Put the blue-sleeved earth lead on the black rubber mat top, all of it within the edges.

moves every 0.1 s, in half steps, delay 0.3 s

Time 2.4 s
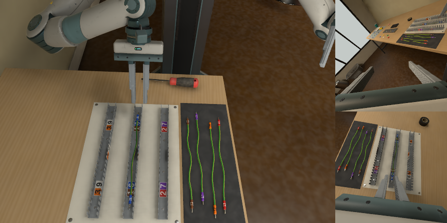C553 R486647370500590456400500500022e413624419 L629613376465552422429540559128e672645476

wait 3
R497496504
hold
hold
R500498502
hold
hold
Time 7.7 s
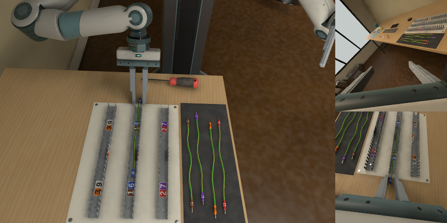C553 R484665383500590456400500500019e402619425 L628613376465552422429540559128e672645476

hold
R500498502500500500497
hold
R500500502500500500497
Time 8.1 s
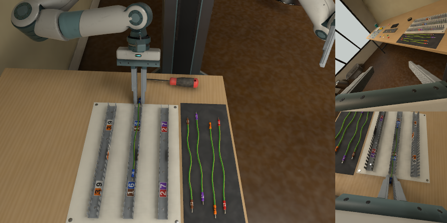C553 R484664383500590456400500500013e402619425 L629613376465552422429540559128e672645476

hold
hold
hold
R500492502
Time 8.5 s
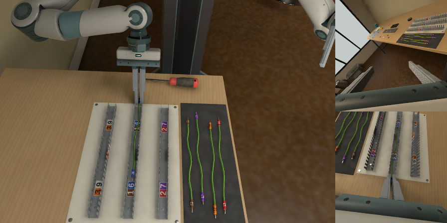C553 R484665383500590456400500500006e402619425 L629613376465552422429540559128e672645476

R498482500
R499460496
R498434489
R500410478
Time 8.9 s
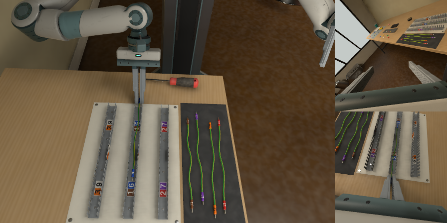C553 R484664383500590456400500500006e402619425 L629613376465552422429540559128e672645476

R500394465e507424452
R501386451e505404448
R499384439498500500500e503390452
R499384429e506394458
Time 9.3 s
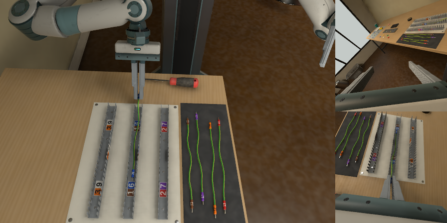C553 R484654381500590456400500500006e403612420 L628613376465552422429540559128e672645476

R499386418e511410463
R498390410498500500500e519426465
R499398404e524442466
R498406400e528450467
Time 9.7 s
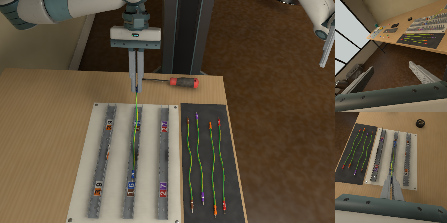C553 R484635370500590455400500500006e404595413 L629613376465552422429540559128e672645476

R500412396496500499500
R498422396
R499430394
R500434398
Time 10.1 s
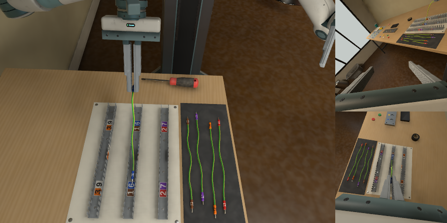C553 R484618354500590455400500500006e408585407 L629613376465552422429540559128e672645476

R505434407496500501500
R512428423
R523422441e550448468 Le498500498
R536426456496500499500e545434474
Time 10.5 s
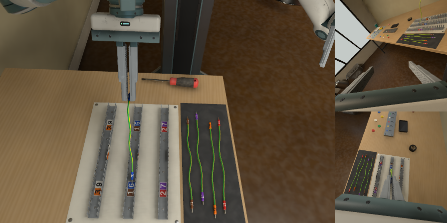C553 R484607337500589455400500500006e415579401 L629613376465553422429540559128e672645476

R549440466e552438473
R562460473
R574482473498502500500
R587496469
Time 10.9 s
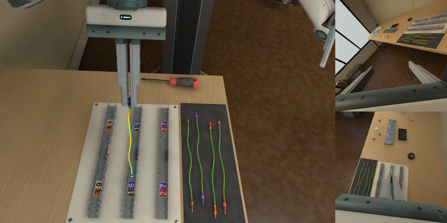C553 R489595327500589454400500500006e423569397 L629613376465553422429540559128e672645476

R597504467
R606504464
R610504463
R608504465
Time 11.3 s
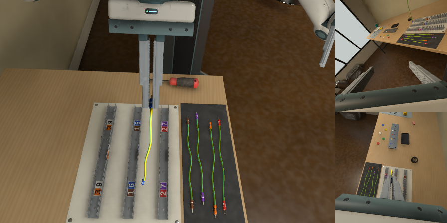C553 R501592322499589454400500501006e436566391 L629613376465553422429540559128e672645476

R599506467
R589504471498502500500
R575504477
R560502480
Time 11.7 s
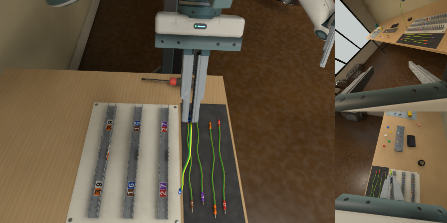C553 R519593315499589454400500501006e453564386 L629613376465553422429540559128e672645476

R548502484
R537500488
R526498492
R513498496 L498498502
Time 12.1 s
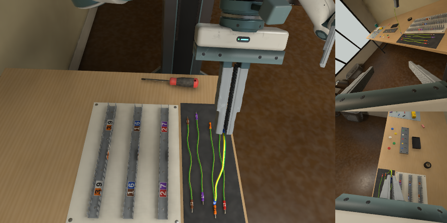C553 R532594311499589454400500502006e465563384 L629613376465553422429540559128e672645476

hold
R500498502
hold
hold
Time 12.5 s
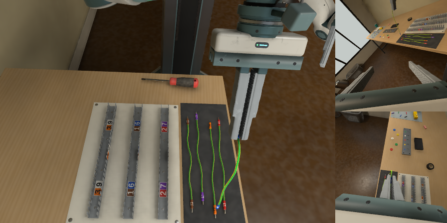C553 R537595309499588453400500502006e469563384 L629613376465552422429540559128e672645476

hold
hold
hold
hold
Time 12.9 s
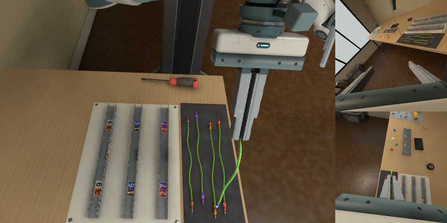C553 R537595309499588453400500502006e469563384 L629613376465552422429540559128e672645476

R497508506
R497520508
R496542520
R498558534502500500500
R500568559
R500568581504500499500
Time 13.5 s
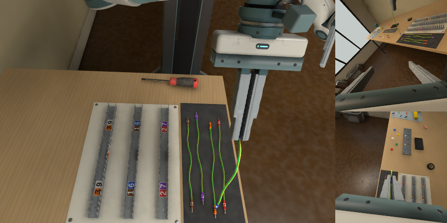C553 R537597310499588453400500502006e468565384 L629613376465552422429540559128e672645476

R499568597506500499500
R499568606508500499500
R501576606508500499500
R501582606508500499500
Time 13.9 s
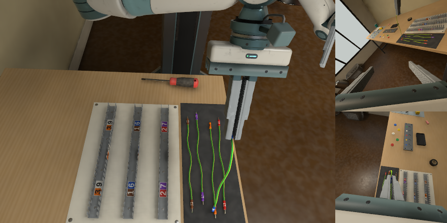C553 R537608319499589454400500502006e462573384 L629613376465552422429540559128e672645476

R500590602508500499500e475534506
R498594599508500499500e479534506
R499600593508500499500e482540507
R500604587508500499500
